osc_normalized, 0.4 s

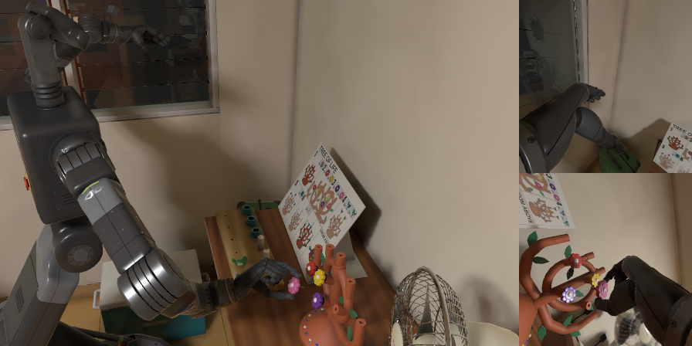R 381 -484 200, 72 -65 -26, 54 28 79, 22, tips 15 20 124, 15 69 125, 7 45 63, -10 43 56, -22 42 51. L 383 333 577, 65 -39 -66, -70 -64 -31, 96, tips 15 12 123, 21 -106 124, 4 -106 125, -13 -107 122, -28 -104 102. Base. Camera -118 -1155 971, 45 75 -49, 86 -51 1

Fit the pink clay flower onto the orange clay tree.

[0.091, -0.407, -0.025, 0.023, -0.041, -0.055, 0.87, 0.000, 0.000, 0.000, 0.000, 0.000, 0.000, 0.000, 0.000, 0.000, 0.000, 0.000, 0.000, 0.000, 0.000, 0.000, -0.001, -0.005, 0.001, 0.000, 0.000, 0.000, -1.00, 0.000, 0.000, 0.000, 0.000, 0.000, 0.000, 0.000, 0.000, 0.000, 0.000, 0.000, 0.000, 0.000, 0.000, 0.000, 0.000, 0.000, 0.000]
